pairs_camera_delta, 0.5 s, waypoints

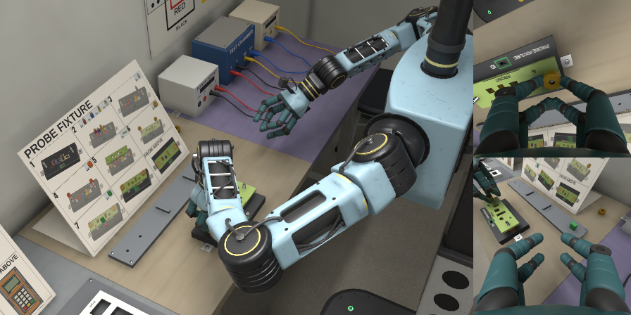R 74 -83 1538, -76 62 17, -36 -62 70, 25, tips 19 -20 131, 19 20 131, -19 21 131, -19 -21 131. L -67 143 1364, -10 66 74, -75 45 -50, 18, tips 18 17 130, 19 -18 130, -19 -4 126, -19 5 126. Base. Camera 1080, 0 -74 -67

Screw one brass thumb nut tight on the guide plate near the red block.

R: position x=+1 y=+0 z=+0 rotation rx=+0.0 ry=+0.0 rz=+0.0 grip=-1 middle middle_x=+0 middle_y=+0 middle_z=+0 ring ring_x=+0 ring_y=+0 ring_z=+0 | L: position x=+23 y=-1 z=+1 rotation rx=-0.5 ry=+54.9 rz=+49.2 grip=-15 thumb thumb_x=+0 thumb_y=-27 thumb_z=-14 index index_x=+0 index_y=+40 index_z=-26 middle middle_x=+0 middle_y=+27 middle_z=-21 ring ring_x=+0 ring_y=-26 ring_z=-20 | base forward=+0 left=+0 turn_left=+0.0
